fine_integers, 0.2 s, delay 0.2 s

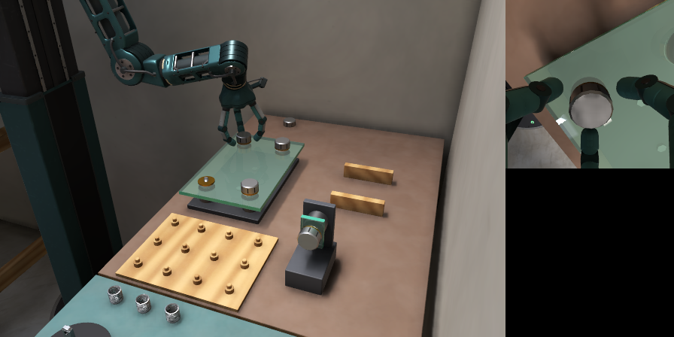R 438 95 76, 10 3 -99, 51 -86 3, 57, tips 0 -36 152, 32 18 152, -32 19 152. Base. Camera 862 -926 619, -32 80 -51, 94 35 -3
43788,9515,7585,-30225,-8382,-1691,5676,0,-3628,15233,3164,1827,15247,-3223,1861,15236,0,0,0

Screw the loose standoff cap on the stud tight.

43868,9513,7535,-30223,-8377,-1671,4332,0,-2818,15233,2532,1393,15247,-2616,1541,15234,-6,0,0
